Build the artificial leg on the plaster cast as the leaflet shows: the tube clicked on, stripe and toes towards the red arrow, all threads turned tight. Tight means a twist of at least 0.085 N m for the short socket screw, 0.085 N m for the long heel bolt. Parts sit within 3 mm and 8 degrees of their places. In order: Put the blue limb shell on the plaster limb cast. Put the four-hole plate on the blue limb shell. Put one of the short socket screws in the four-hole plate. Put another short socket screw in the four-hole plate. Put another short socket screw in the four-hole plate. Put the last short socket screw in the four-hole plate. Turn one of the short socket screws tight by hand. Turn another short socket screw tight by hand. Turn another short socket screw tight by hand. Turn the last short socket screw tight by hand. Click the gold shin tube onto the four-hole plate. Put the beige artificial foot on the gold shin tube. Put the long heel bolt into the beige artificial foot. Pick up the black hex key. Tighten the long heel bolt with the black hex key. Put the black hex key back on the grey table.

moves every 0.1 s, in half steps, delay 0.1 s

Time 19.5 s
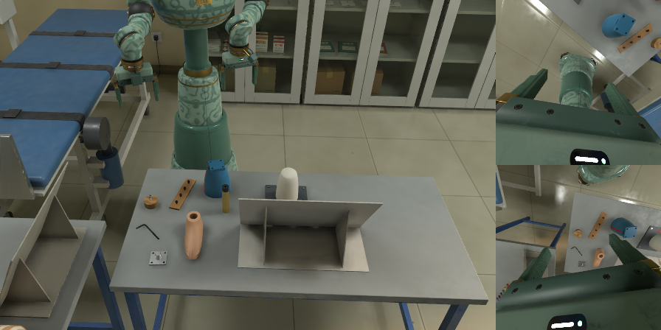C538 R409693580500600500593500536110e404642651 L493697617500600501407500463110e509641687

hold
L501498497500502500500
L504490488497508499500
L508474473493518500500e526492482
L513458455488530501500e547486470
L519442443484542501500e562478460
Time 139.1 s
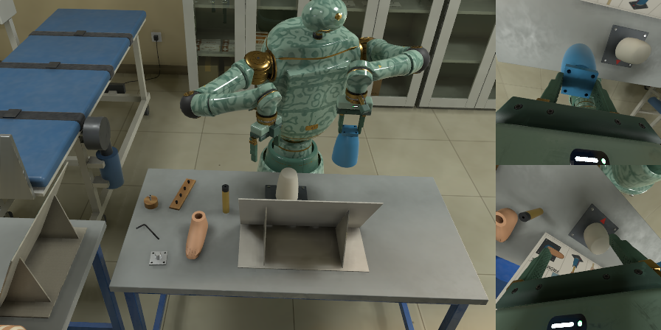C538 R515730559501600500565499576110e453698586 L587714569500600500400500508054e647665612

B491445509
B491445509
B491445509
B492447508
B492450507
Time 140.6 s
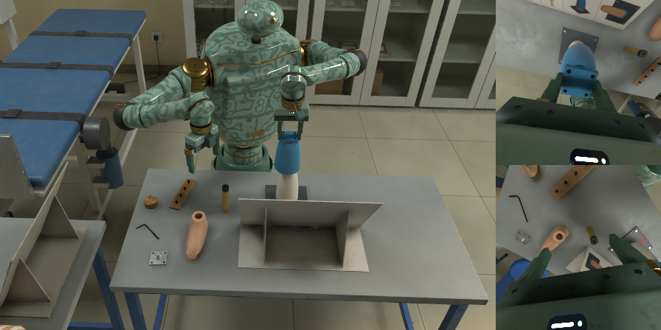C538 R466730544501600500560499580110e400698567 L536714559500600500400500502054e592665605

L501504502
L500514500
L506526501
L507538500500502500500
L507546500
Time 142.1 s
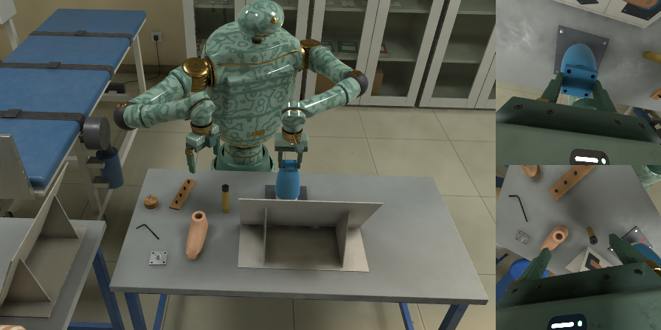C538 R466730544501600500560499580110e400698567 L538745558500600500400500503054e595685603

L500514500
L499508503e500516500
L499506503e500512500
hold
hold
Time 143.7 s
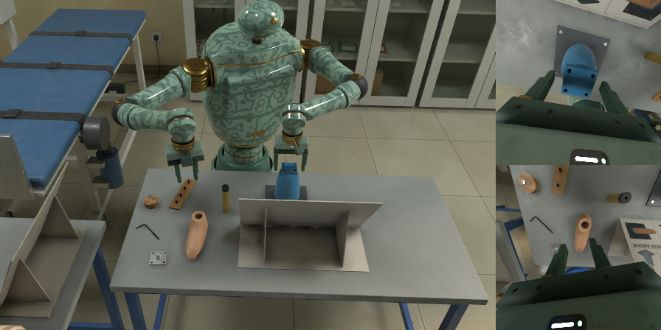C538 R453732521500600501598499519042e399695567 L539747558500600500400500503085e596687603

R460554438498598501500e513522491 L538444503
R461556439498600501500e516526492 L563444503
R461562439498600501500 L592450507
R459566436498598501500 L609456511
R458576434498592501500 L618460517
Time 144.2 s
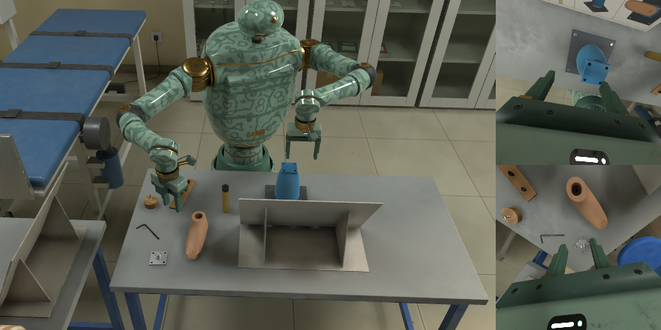C538 R442747505500600501576501435042e403700565 L551733559500600499400500503085e605679608

R459582436497586499500 L618464521
R462586444497572499500 L619468526e563496561
R467580452498558501500 L617468529e558496564
R480562467498540501500 L617470534e554500565
R490540482497524502500 L618472538e550498570
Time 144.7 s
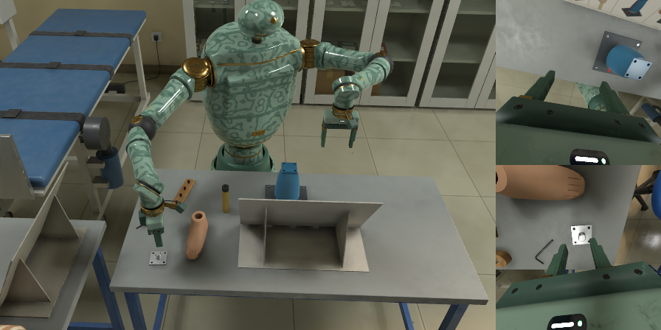C538 R432768489501600502516502401042e415707559 L581724565499600499400499503085e622676624

R496520493 L611476543
L600476541
L577482532
L551488521
L524494510
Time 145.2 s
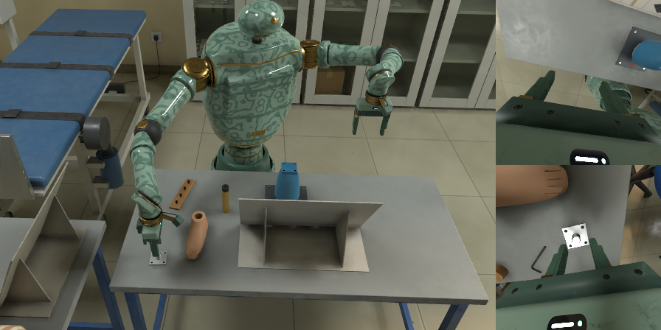C538 R431773487500600500506500400042e418709558 L608718574499600499400499503085e633676641

hold
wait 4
R498498501
hold
R498498501
hold
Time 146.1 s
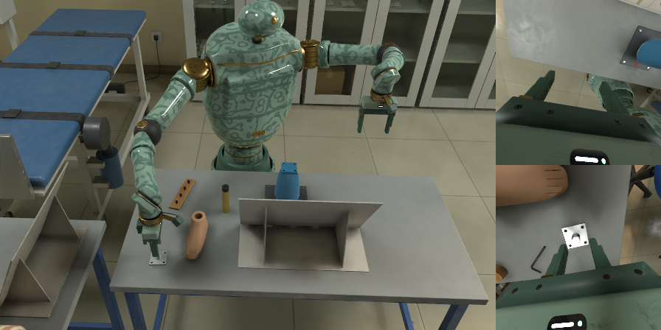C538 R431773487500600500506500400042e418709558 L611718575500600500400500503085e633676643

hold
R499506503
R499514506
R497526507
R497532507
R499534506
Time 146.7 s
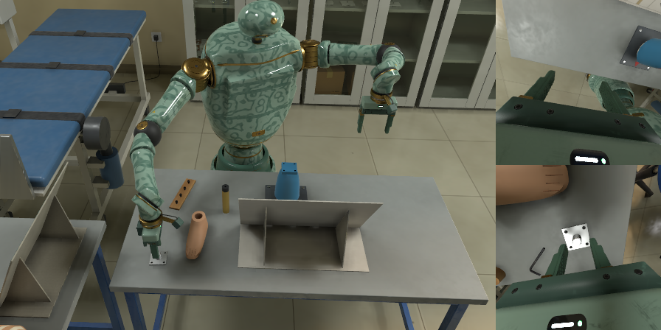C538 R431777488500600500506500400042e417710558 L611718575500600500400500503085e633676643

R501530504
R501522502
R501514502
hold
R498500501
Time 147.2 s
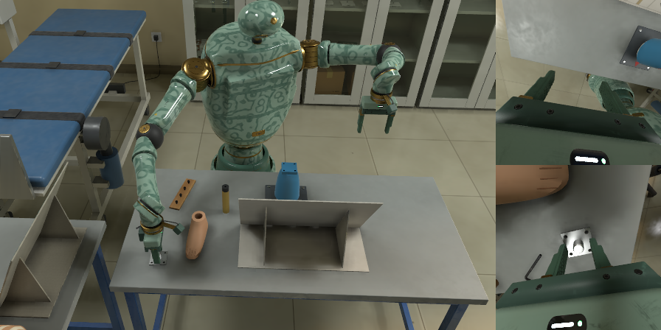C538 R431783488500600500506500400042e419713558 L611718575500600500400500503085e633676643

R498498501499500498460
R498498501500500500460
R500498500500500500460
hold
hold
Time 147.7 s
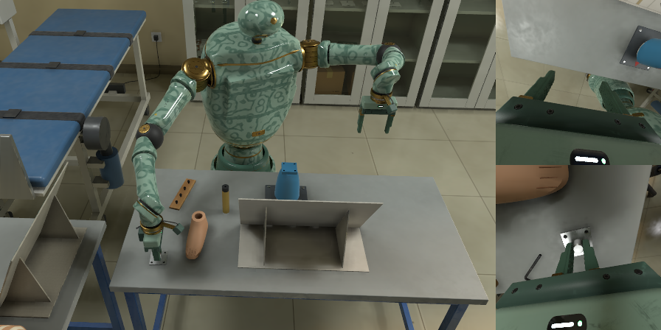C538 R431783488500600500506500400018e419713558 L611718575500600500400500503085e633676643

hold
R499490503
R502478503
R508458509500496500500
R522440514500492500500
R543432531500486500500
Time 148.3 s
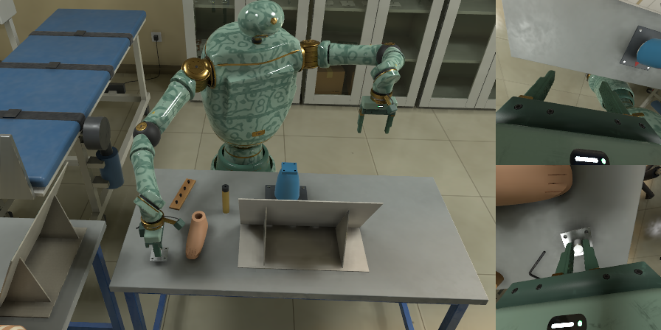C538 R432778489500600500508500400018e416712559 L611718575500600500400500503085e633676643

R566432547502480499500
R583436562502474499500
R595442568503468501500
R602448571503462501500
R606450571502458499500
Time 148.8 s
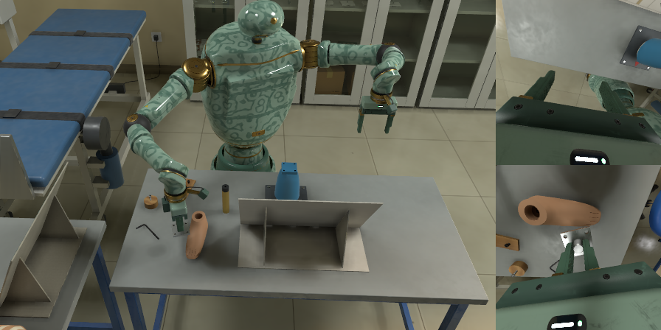C538 R451761503500600499529499404018e408707562 L611718575500600500400500503085e633676643

R606454571502454499500
R606456571503450501500
R608456569503446501500
R608458569503444501500
R609458568502444499500
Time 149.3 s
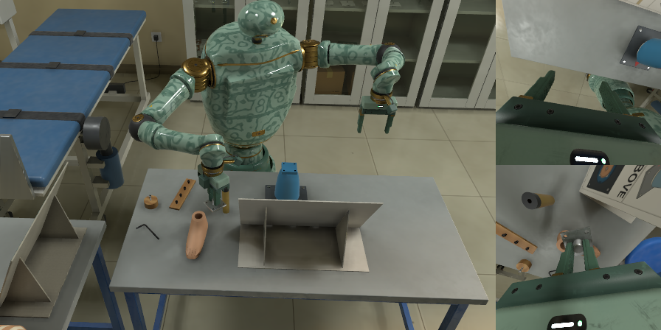C538 R478749521500600500567500426018e414704558 L611718575500600500400500503085e633676643

R609458568502444499500
R611460567500446500500
R610462566500450500500
R612462564500456500500e597482475
R612464564502460499500e604484482
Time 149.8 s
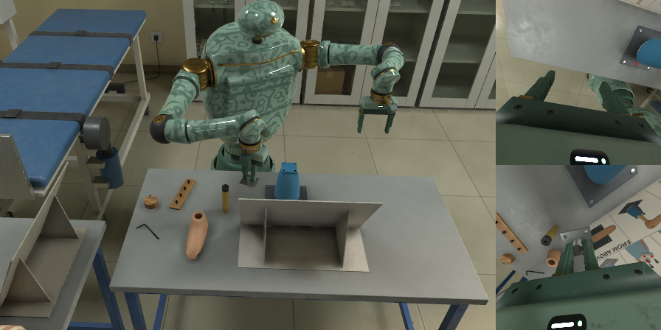C538 R506740538500600500594500465018e433699550 L611718575500600500400500503085e633676643

R613468563502464499500e606470488
R610476558500470500500e604466497
R597488550499476498500
R580502540499480498500
R551510526499488498500
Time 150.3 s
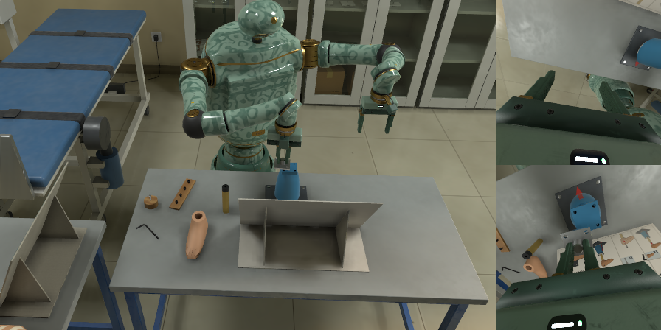C538 R533734553499600500600501492018e460693548 L611718575500600500400500503085e633676643

R525512512501494497500
R508508504
hold
hold
hold
R498502504
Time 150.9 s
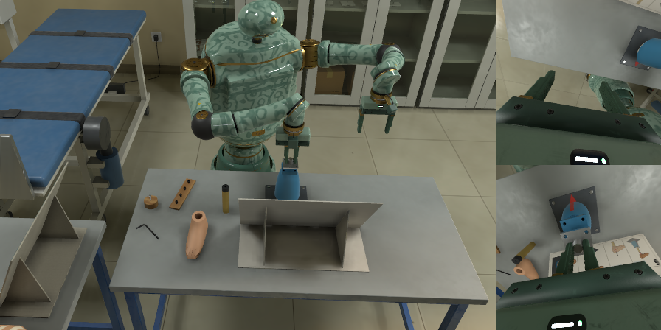C538 R539736555500600500600500497018e467695549 L611718575500600500400500503085e633676643

R498506508
R500512514498498501500
R500516517
R500516517
R499516513
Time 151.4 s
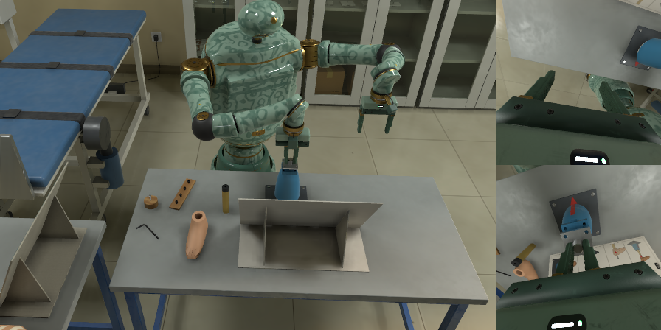C538 R539738558500600500600500498018e467696549 L611718575500600500400500503085e633676643

R498514508
R499512503e501518502
R498508501
R498504501
hold
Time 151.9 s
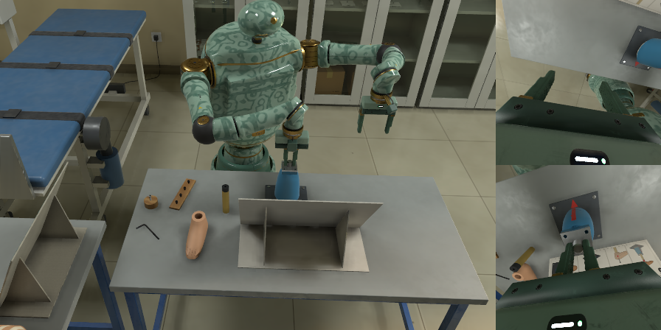C538 R539742559500600500600500498018e467700549 L611718575500600500400500503085e633676643

hold
R500502500500500500524
hold
hold
hold
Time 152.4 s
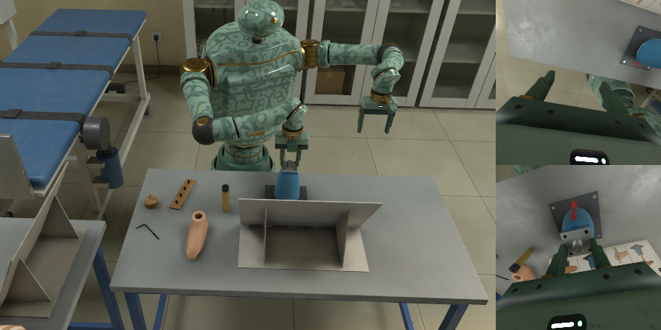C538 R539742559500600500600500498042e467700549 L611718575500600500400500503085e633676643

R498494501
R498486501
R498478501
R499468503
R499466503
R500472500
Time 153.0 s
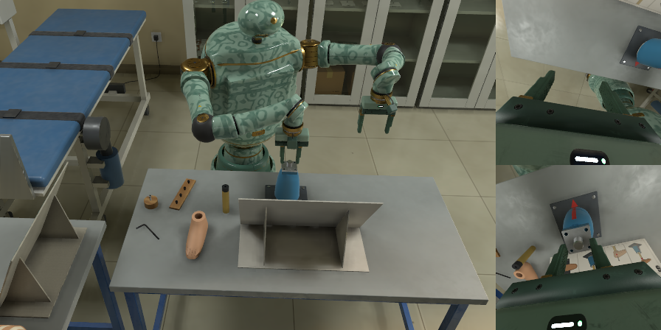C538 R538738559500600500600500498042e467696549 L611718575500600500400500503085e633676643

R500484500
hold
hold
R498498501
hold
R499492503e496474501 L498492501
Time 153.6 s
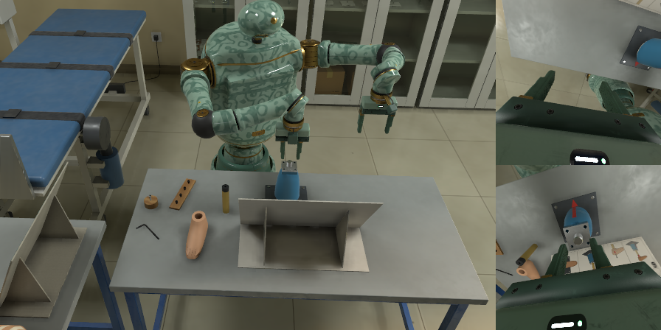C538 R538735559500600500600500498042e468693549 L611718575500600500400500503085e633676643

R499478503e490418507 L498478501e493470504
R499458503499500498500e488376515 L498458504e488446508
R499444503e490370524 L496446505e487434509
R501442502e494384526 L498446504e486436507
R502448499e498402526 L502450499e487444506
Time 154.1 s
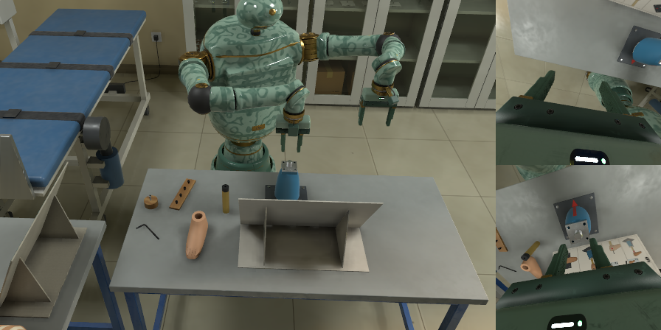C538 R538726560500600499600500498042e466672551 L611709576500600500400500503085e631667644

R501462497e500426522 L502464499e489458502
R499478498e501444519 L499480498e491468501
R500492500e502468511 L499494498e494484502
Re501488504 L500500500e499494498
hold
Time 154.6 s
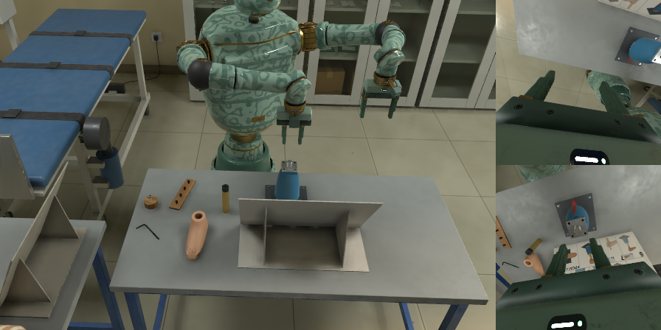C538 R538720560500600500600500498042e466653557 L611703575500600500400500503085e629656645

hold
hold
R491500504500498500482
R476510504500494500500
R447530504500486500500
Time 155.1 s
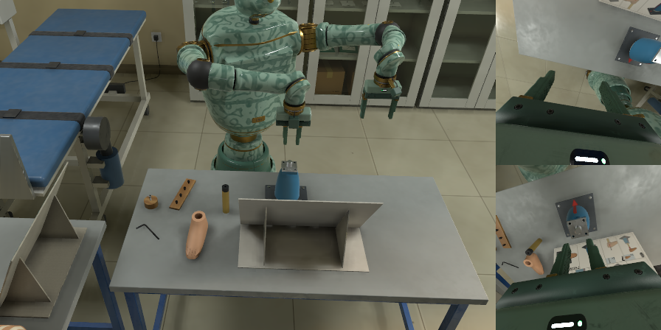C538 R537720560500600500600500499024e466654557 L611703575500600500400500503085e629656645

R421548508500478500500
R401562511500472500500
R394568514500464500500
R390572517501458502500
R389572518499452503500
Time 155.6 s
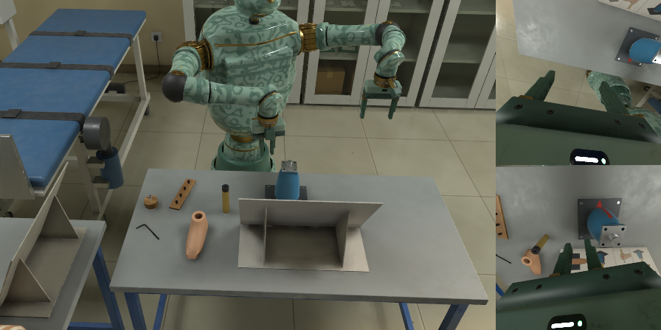C538 R515734562501600500597499524024e446662553 L611703575500600500400500503085e629656645

R387570519499446503500
R388568520498440501500
R388566523498440501500
R386564524499440503500
R385562527499442503500
